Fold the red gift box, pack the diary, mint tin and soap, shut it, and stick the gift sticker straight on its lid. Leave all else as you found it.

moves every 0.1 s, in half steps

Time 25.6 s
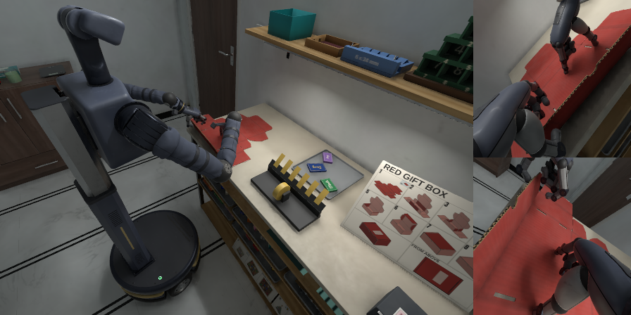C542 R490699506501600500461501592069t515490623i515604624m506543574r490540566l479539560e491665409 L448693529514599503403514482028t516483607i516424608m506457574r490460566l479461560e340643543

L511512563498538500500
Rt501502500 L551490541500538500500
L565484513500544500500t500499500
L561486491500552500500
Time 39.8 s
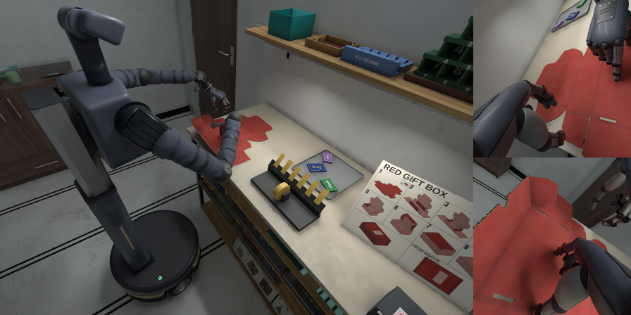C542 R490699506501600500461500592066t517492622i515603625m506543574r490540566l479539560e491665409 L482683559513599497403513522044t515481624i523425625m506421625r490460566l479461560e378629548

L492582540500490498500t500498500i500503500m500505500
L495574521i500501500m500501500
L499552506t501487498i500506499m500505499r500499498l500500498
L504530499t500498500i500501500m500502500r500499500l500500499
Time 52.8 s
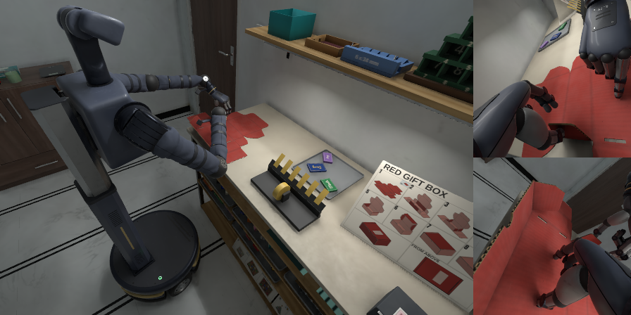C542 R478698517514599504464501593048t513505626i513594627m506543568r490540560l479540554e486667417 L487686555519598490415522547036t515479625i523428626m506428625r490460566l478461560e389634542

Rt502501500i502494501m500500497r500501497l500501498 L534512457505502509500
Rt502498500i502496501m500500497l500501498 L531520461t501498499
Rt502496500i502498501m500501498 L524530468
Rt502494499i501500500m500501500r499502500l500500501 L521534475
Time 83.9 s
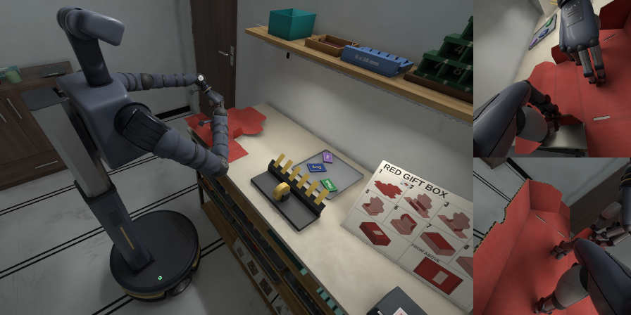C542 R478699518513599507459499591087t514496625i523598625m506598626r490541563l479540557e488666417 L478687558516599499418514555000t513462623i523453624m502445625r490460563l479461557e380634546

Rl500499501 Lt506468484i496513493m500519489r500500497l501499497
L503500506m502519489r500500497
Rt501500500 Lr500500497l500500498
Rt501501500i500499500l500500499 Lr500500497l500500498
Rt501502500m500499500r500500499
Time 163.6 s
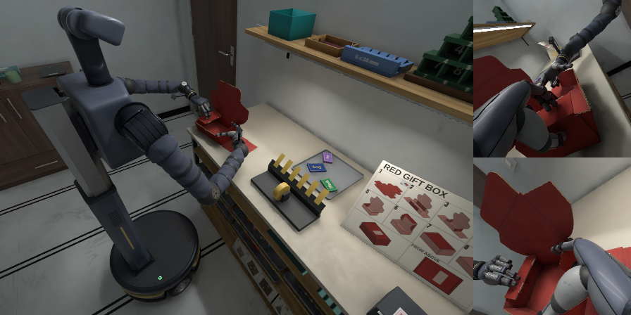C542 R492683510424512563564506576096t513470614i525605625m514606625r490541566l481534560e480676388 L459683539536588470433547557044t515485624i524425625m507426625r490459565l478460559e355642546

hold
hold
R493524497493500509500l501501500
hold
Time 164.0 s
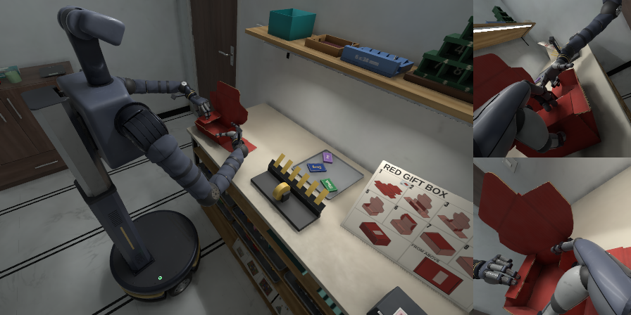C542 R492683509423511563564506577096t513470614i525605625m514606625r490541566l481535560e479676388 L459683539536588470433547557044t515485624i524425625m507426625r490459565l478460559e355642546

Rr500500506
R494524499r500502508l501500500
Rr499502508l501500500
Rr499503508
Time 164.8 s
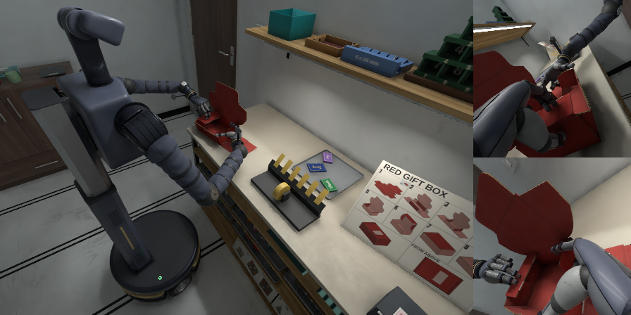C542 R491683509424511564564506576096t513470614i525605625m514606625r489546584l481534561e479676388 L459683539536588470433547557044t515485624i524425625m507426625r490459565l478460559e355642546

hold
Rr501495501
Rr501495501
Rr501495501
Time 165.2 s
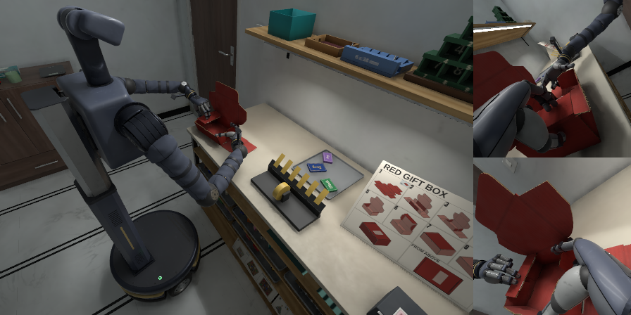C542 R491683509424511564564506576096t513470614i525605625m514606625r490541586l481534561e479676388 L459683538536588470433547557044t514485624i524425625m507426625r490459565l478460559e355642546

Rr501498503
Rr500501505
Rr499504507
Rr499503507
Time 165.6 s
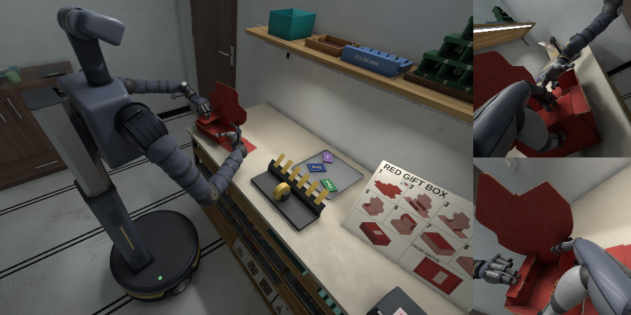C542 R491683509424511564564506576096t513470614i525605625m514606625r490541591l481534561e479676388 L459683538536588470433547557044t514485624i524425625m507426625r490459565l478460559e355642546

R502520498493502507500r499502506
R501520496493504507500r500501505
R499520494493506507500r500501505 Lt501498500
R499520492493508507500r500501505
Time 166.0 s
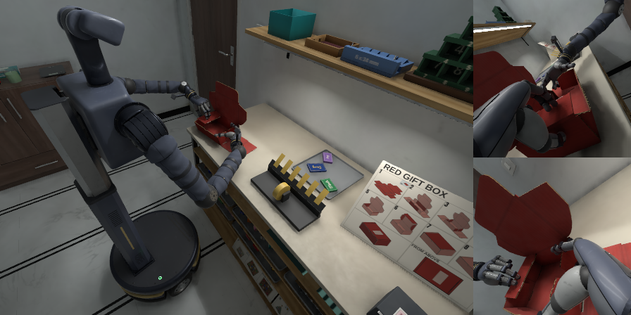C542 R491683508425510566566506575096t513470614i525605625m514606625r489543599l481534561e478677387 L459683539536588470433547557044t514485624i524425625m507426625r490459565l478460559e355642546

R501520492493508507500r499501504
R501520492493508507500m492500500r500502504
R501520492493508507500r500502503
R501520494493506507500r500501502e508494483
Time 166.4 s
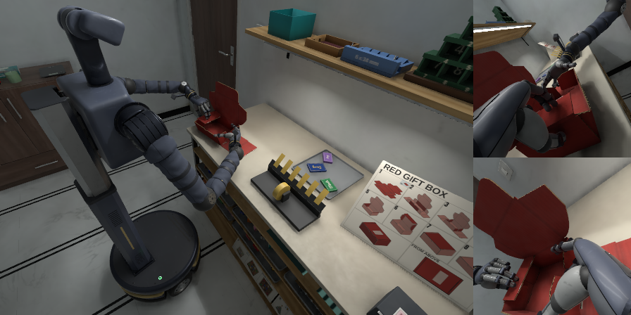C542 R491683507430510571571506570096t513470614i525605624m514607625r489545605l481534561e476677383 L459683539536588470433547557045t514485624i524425625m507426625r490459565l478460559e355642546

R503520495493506507500e508492485
R503520495e504494489
R501520496493502507500e501498492
hold
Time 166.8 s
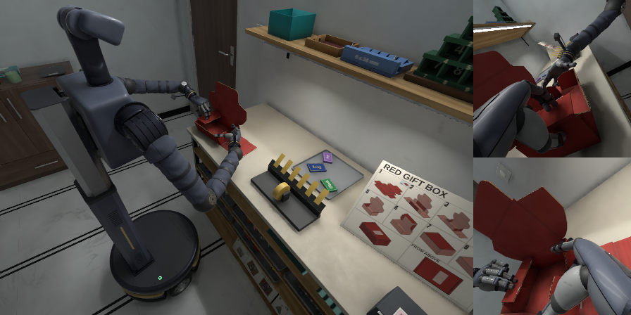C542 R492683507432511572573506568096t513470614i525605624m514606625r489545605l481534561e477676382 L459683539536588470433547557044t514485624i524425625m507426625r490459565l478460559e355641546

hold
hold
R500522498497500505500
R500524498498502502500
R500524500500500500500
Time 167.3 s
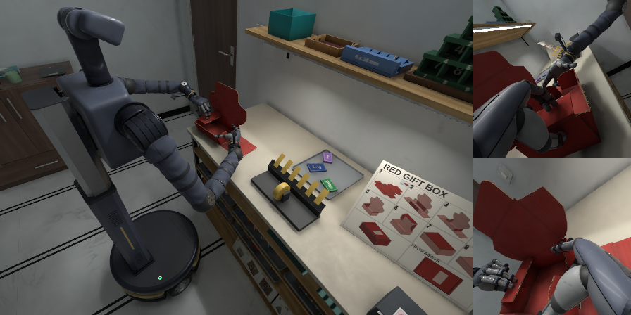C542 R492684507432511573573503568096t513470614i525605624m514606625r489545605l481534561e475678382 L459683539536588470433547557044t514485624i524425625m507426625r490459565l478460559e355642546

R502526500502500500500
R502526500502500500500
R502526498502500498500
R500526500502500498500
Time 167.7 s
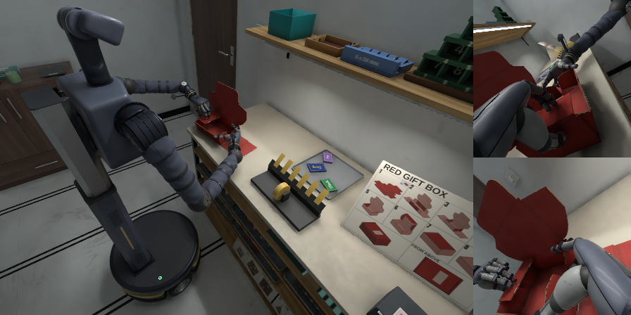C542 R492685507432510573573496568096t519469614i525605624m514606625r489545605l481534561e471680384 L459683539536588470433547557045t514485624i524425625m507426625r490459565l478460559e355641546

R502526500502500498500t493502501
Rt490503501
Rt486503501
hold
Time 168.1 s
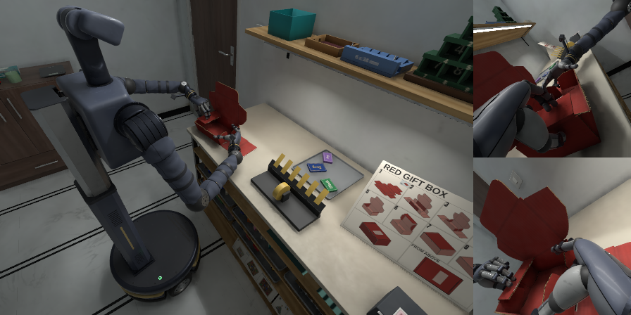C542 R492685506432510573573493568096t523469615i525605624m513607625r489545605l481534561e470681385 L459683538536588470433547557045t514485624i524425625m507426625r490459565l478460559e355642546

R502524502
Rt496497498i497509496m501509499
Rt493497498m501512497
Rt490498498m501515495
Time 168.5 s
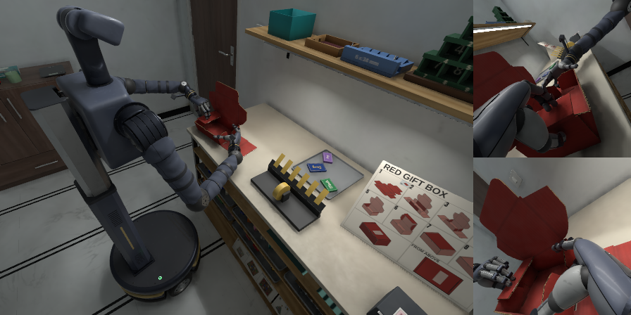C542 R492686506432510573573493568096t525469615i525609623m516611624r489545605l481534561e470681385 L459683538536588470433547557045t514485624i524425625m507426625r490459565l478460559e355642546

Rt486499498m497515494
Rt485500498m494512496r500500501
Rm491507499r500501501
Rt486503501m490497503r500501502
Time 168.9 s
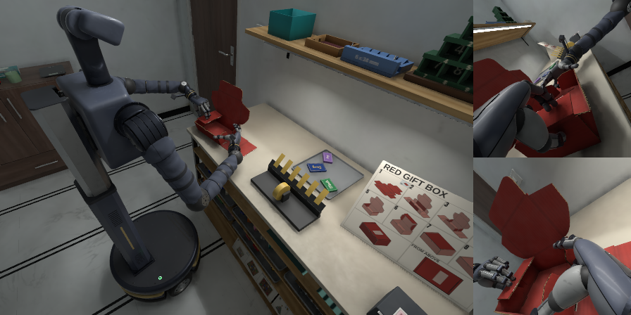C542 R492686507432510573573493569096t524466612i525614620m518626619r489545605l481534561e470680385 L459683538536588470433547557045t514485624i524425625m507426625r490459565l478460559e355642546

hold
hold
hold
R500522498
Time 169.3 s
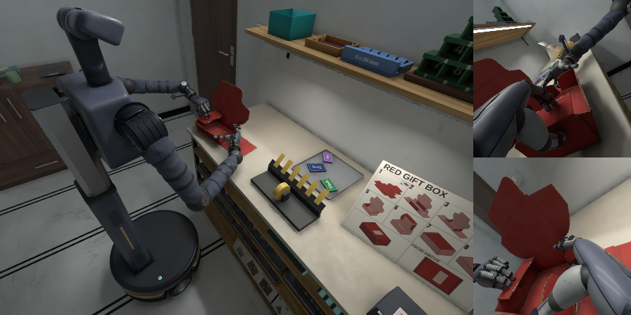C542 R492685507432510573573493568096t523467612i522612621m517625620r489545606l481534561e470680385 L459683538536588470433547557045t514485624i524425625m507426625r490459565l478460559e355642546

R497522496
R497522492
R497522492t487503502r500500497
Rt486503501
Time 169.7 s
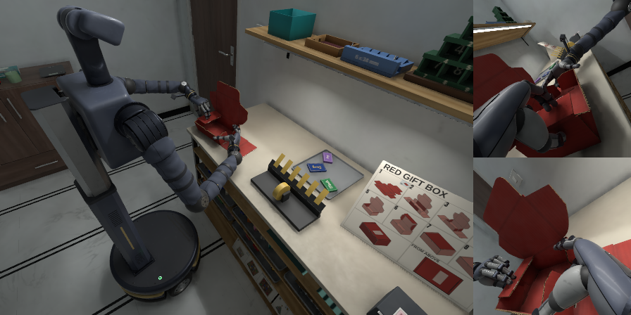C542 R491686505432511573573493568096t516468613i522612622m517624620r489546606l481534561e469681384 L459683538536588470433547557045t514485624i524425625m507426625r490459565l478460559e355642546

R500516500
Rt500499500r500500501
Rt502499500r499500502
Rt503499500r499500503
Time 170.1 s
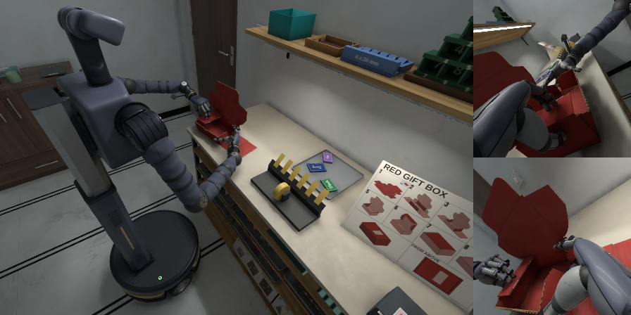C542 R491686505433511573573492568096t511474617i522612622m517624620r489545605l481534561e468681384 L459683539536588470433547557045t515485624i524425625m507426625r490459565l478460559e355642546

Rt502495497r499500503
Rr500500501
Rt500497498r501500499
Rt499499499
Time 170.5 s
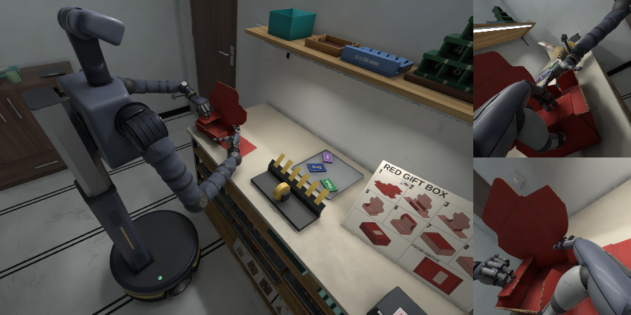C542 R491686505433510573573492568096t513469614i522612622m517624620r488545607l481534561e468681384 L459683539536588470433547557045t515485624i524425625m507426625r490459565l478460559e355641546

hold
Rr500501499
Rt500501501
Rt501506504
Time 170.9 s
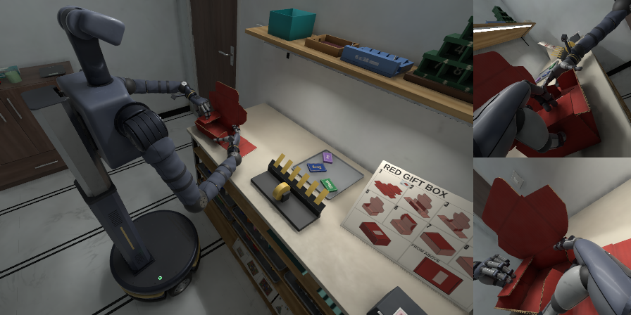C542 R491686505433510573573492568096t512469613i522612622m517624620r489545605l481534561e468681384 L459683539536588470433547557045t515485624i524425625m507426625r490459565l478460559e355641546

Rt502515508r499501500
Rt503520509r499501501
Rt504521508
Rt504517505r500500501
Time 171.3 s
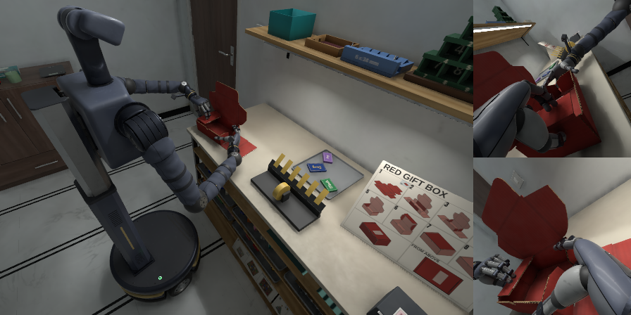C542 R491686505433510573573492568096t514483621i522612622m517624620r488546605l481534561e468681384 L459683539536588470433547557045t515485624i524425625m507426625r490459565l478460559e355641546

Rt503508502r501499501
R500514502t501501500m490497502r501498500
Rm489498502r501498500
Rr500498499
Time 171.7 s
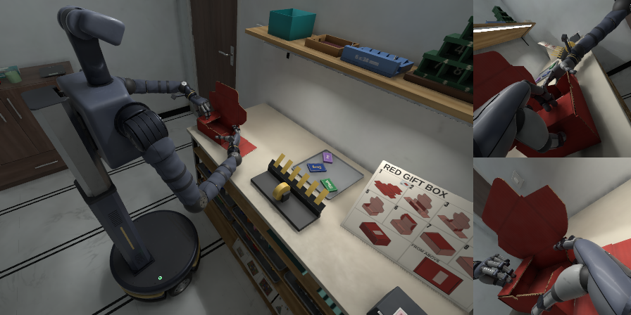C542 R491686505433510573573491568096t516490623i522612622m517624620r489544606l481534561e468681384 L459683539536588470433547557045t515485624i524425625m507426625r490459565l478460559e355641546

hold
hold
Rt501505502r500502500 L498506502500510500500
Rt502507503 L497510505500520500500
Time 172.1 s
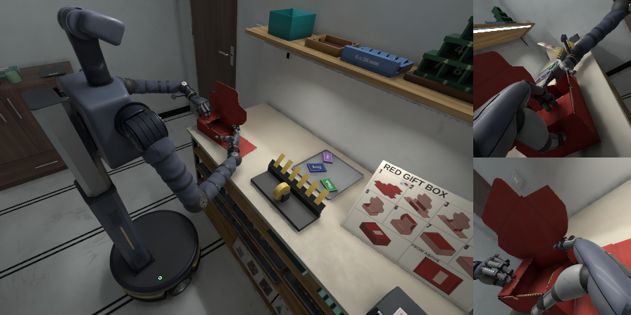C542 R491686505433510573573491568096t516491623i522612621m517625620r489544605l481534561e468681384 L459684539535588469434547559044t515485624i524425625m507426625r490459565l478460559e355642546

Rt503508503 L499514504e520498501
L500516502500506502500
Rt501504501r500501501 L500516502
Rm489498502 L502514502
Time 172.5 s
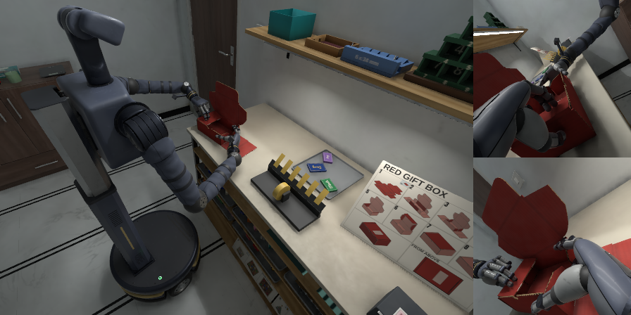C542 R491686505433511573573491568096t518496626i522612621m517625620r489545605l481534561e467681384 L458686539533588467439547563043t515483624i524425625m506426625r490459565l478460559e359642546

hold
Li500498500m500496500r500501501l501501501
Lm500495500
Lr500500501
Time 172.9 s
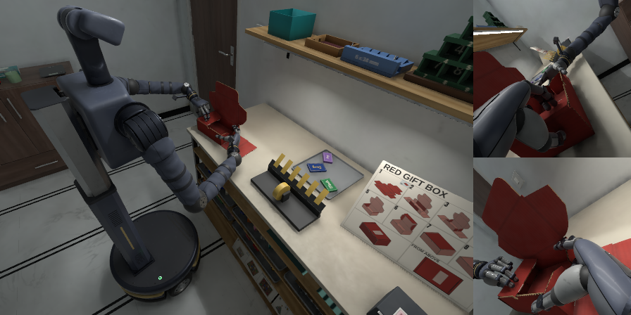C542 R491686505433510573573491568096t517497626i522613621m517625620r489545605l481534561e467681384 L458687539533588467439547564045t515483624i524423625m507423625r490460565l479461560e359642546

Li500499500
Lm500501500
L501504504505500503500t500495500m500508500
L499508506512498512500m500511500
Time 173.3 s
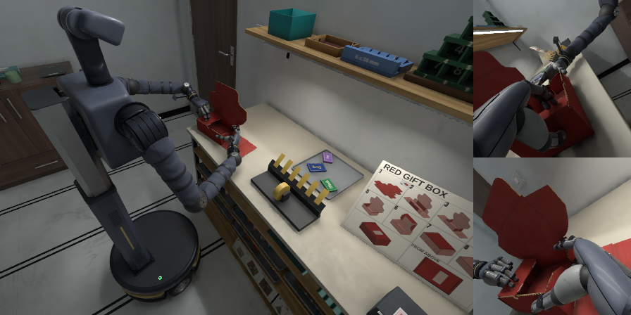C542 R491686505433510573573491568096t517497626i522613621m517625620r489545605l481534561e467681384 L458687539532589468438546564045t515482624i524422625m507422625r490460566l479461560e359642546

L497510507517498520500t500495500m500499500
L497510507519500521500t500494499i500503500m499501499
L497510509521500519500i500504500m499501499r500500499l500499498
L497510509521500519500t500495499i500505500m500505499r500500498
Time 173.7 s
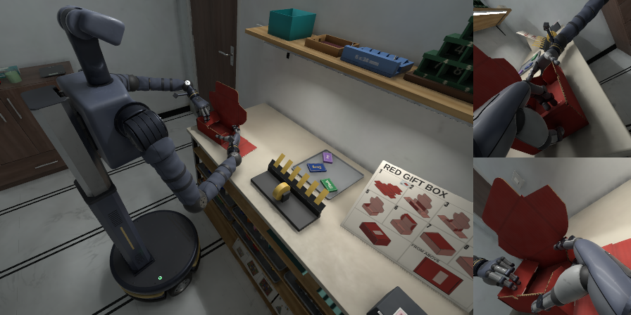C542 R491686505433510573573491568096t517496626i522613621m517625620r489546606l481534561e467681384 L457689540521595479433530568038t515476624i524423625m506424625r490460566l479461560e360637548

L497510507515500516500m500505499
L499508506507500509500r500500498l500500499
Rt502506501 Lt500498500l500500499
Rt502508501r500499499 Lt500499500
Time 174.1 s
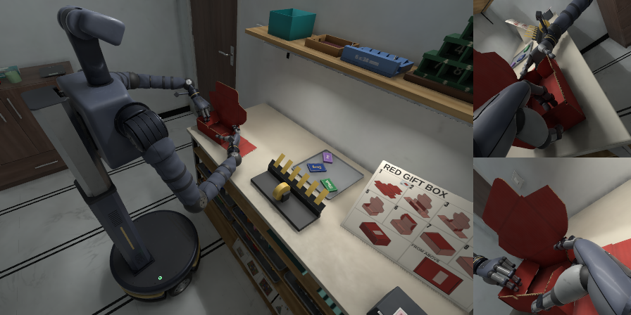C542 R491686505433510573573491568096t518497626i522613621m517625620r489546606l481534561e467681384 L456690541513598488431518570032t515473623i524425626m506425625r490460563l479461557e361634549

Rt502509501
Rt501506500
Rt501504500
hold
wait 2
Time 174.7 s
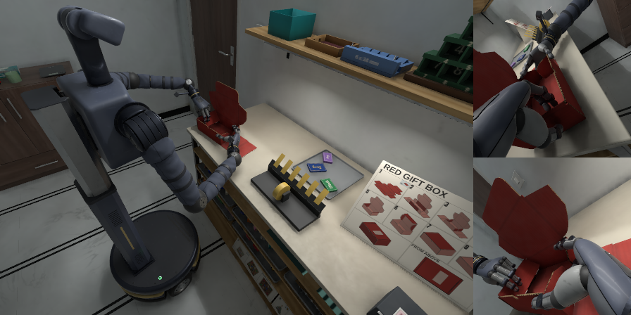C542 R491686505433510573573491568096t519501626i522613621m517626620r489545605l481534561e467681384 L456690541513598488431518570032t515472623i524425626m506425625r490460563l479460557e361634549

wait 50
L498504502
L500502502
hold
L498502502t500498499i499505499m500506499
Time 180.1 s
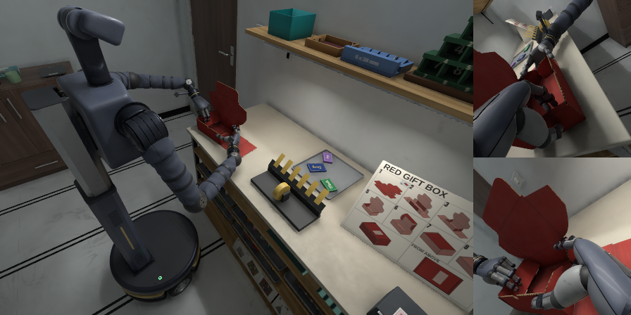C542 R491686505433510573573491568096t519501626i522613621m517626620r489545605l481534561e467681384 L456689541513598488431518570031t515472623i524426626m506426625r490460563l479460557e361634549

L498500502
Lt500499500
hold
hold
hold
Lt500499500
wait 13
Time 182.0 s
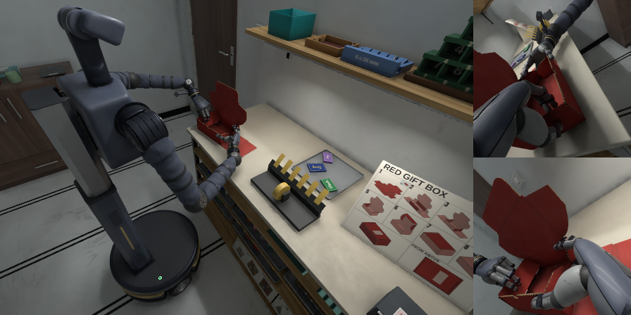C542 R490686505433510573573491568096t519501626i522613621m517626620r489545605l481534561e467681384 L456689541513598488431518570027t516470623i523428625m506428625r490460563l479460557e361634549

L501508508500502500500
L501512510
L501516508t500499500i500504500m500505500
L501518506
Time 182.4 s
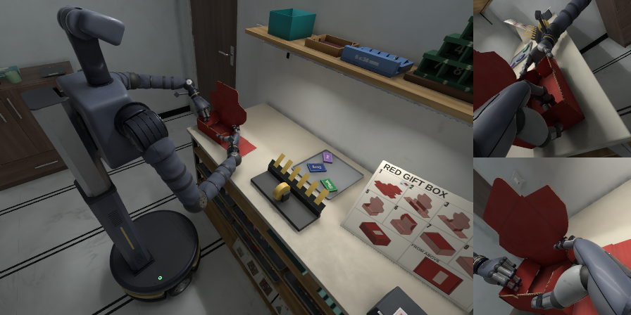C542 R490686505433510573573491568096t520501626i522613621m517626620r489545605l481534561e467681384 L456690542513598488432517571026t516470623i523429625m506429625r490460563l479460557e362635549

L501516504t500498500m500504500
L501518504t500498500i500503500m500504500
Rt501506500r500501501 L501520504498500502500t500497499i500504499m500505499
Rt502509499 L499522504t500496499i500504499m500505499l500500499e506500501
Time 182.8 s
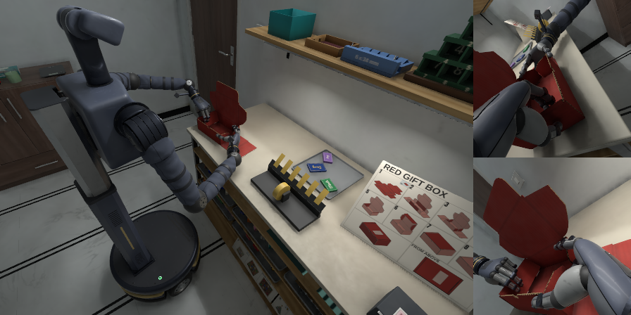C542 R490686505433510573573491568096t520502626i522613621m516626620r489545605l481534561e467681384 L457691541514598488432518571021t516467623i524432625m506432625r490459561l479460557e362635548

Lt500495499i500505499m500506499r500500501
Lt500494499r500500501
Lt500493498i499504499m499506498
Lt501491497i499505499m499506498r499500500l500500499
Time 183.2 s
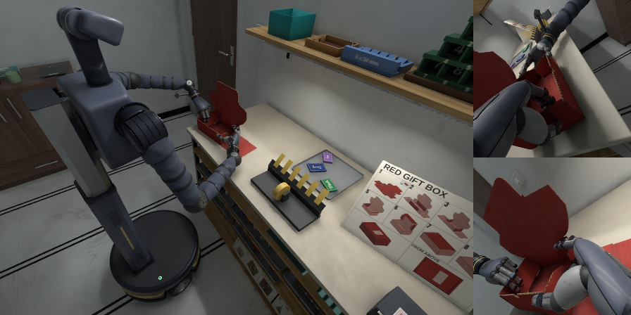C542 R490686505433510573573491568096t521504625i522613621m516626620r489545605l481534561e467681384 L457691541514598489432518571017t516466623i524434625m506434625r490458560l478460556e362634549

Lt501490497i499506499m500507498
Lt501489497m500507498
Lt501488497i499506499m500507498r500501500l501499499
L499522506t501486495i499507498m499508497
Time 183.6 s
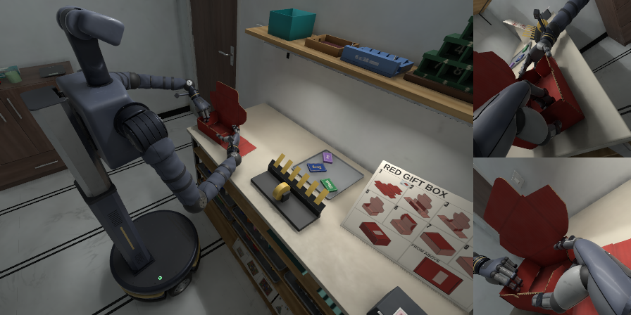C542 R490686505433510573573491568096t521504625i522613621m516626620r489546605l481534561e467681384 L457691541513598489432517572015t516466623i523435625m506435625r489458560l478460555e362634549

Lt501485495m499509497
L497524507t501484494i499508498
Lt501483494m500509497r500501499l500500499
L497526507t502482493i499509497m500510496
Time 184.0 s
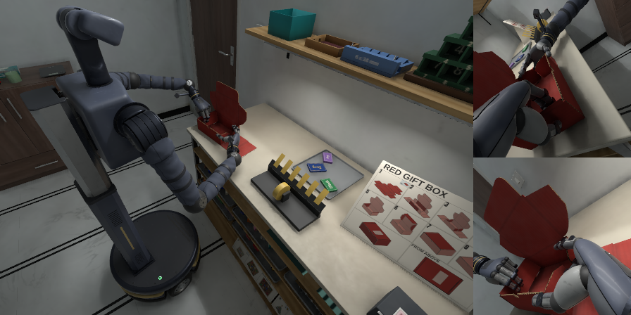C542 R490686505433510573573491568096t521504625i522614621m516626620r489546606l481534561e467681384 L457691541513598489432517572014t516465623i523436625m506436625r489457560l479459555e362634549

L497528507
Lt502480493i499510497m499511496
L497528507t502479492l501500499
L497530507
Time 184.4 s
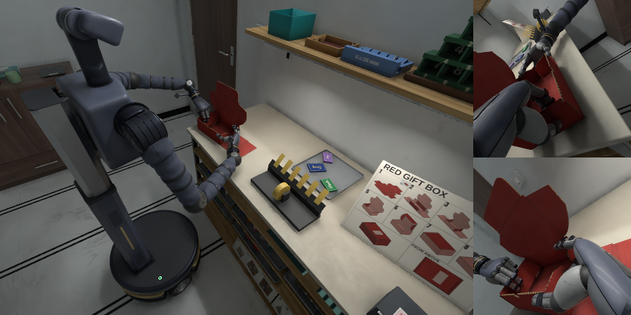C542 R490686505433510573573491568096t521504625i522614621m516626620r489546606l481534561e467681384 L457691541513599489432517572013t516465623i523437624m506437624r489457559l478459554e362635549

Lt502477491i499511497m500512495r500501499
Lt502476490i499511496l500499499
hold
Lt503474489i498512496m499513494
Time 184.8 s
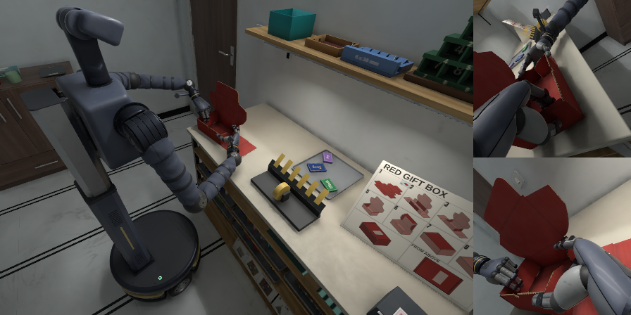C542 R490686505433510573573491568096t521504625i522614621m516626620r489546606l481534561e467681384 L457691541513599489432517572013t516465623i524437624m507437624r489456558l478459552e362635549

hold
Lt503473488i498513496m498514494r500501499l500500499
L497524507494500503500t503472487i498514495
L497514509t503471486m499515493
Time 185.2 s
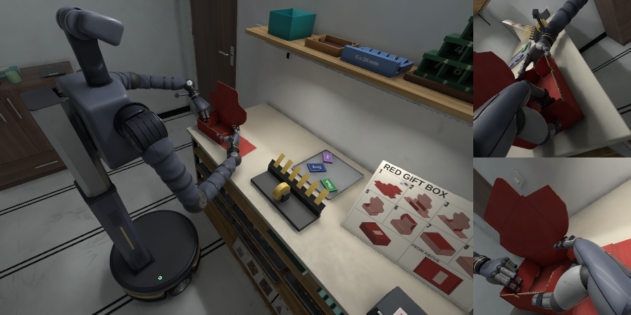C542 R490686505433510573573491568096t521504625i522614621m516626620r489546606l481534561e467681384 L457691541513599489433517572012t516464622i523437625m505437624r489456558l478459552e363635549

L499508508
L499502510494498499500
L498498510489498492500
L497498509482500485500r500500498
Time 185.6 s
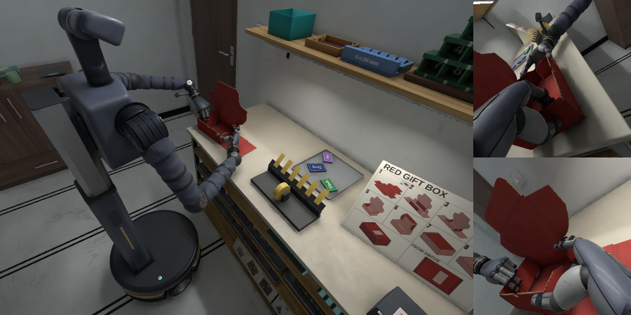C542 R490686505433510573573491568096t522504625i522614621m516626620r489546606l481534561e467681384 L457691542516597484434522571012t516463622i523437625m507437625r489456558l478459551e362635549

L495500509477500481500
L495502507475498481500
L497506507482498487500
L499512504
